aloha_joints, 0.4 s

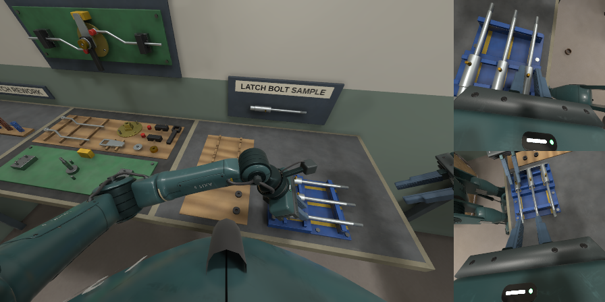R joints 71 105 -84 105 -41 74 -93, 313 -406 151, 12 71 -70, 99 -16 1, 26. L joints 52 4 -76 100 -116 63 -15, 311 -197 62, -12 -67 -73, -99 17 0, 20. Torso joints 364. Base. Camera 110 0 493, 70 0 -72, 0 -100 0
[0.901, 0.078, -1.320, 1.747, -2.031, 1.104, -0.264, 0.18, 1.243, 1.828, -1.459, 1.828, -0.717, 1.295, -1.620, 0.24, 0.364, 0.000, 0.000, 0.000]

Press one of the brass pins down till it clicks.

[0.925, 0.087, -1.299, 1.772, -2.008, 1.129, -0.249, 0.18, 1.197, 1.803, -1.370, 2.055, -0.964, 1.173, -1.327, 0.00, 0.364, 0.000, 0.000, 0.000]
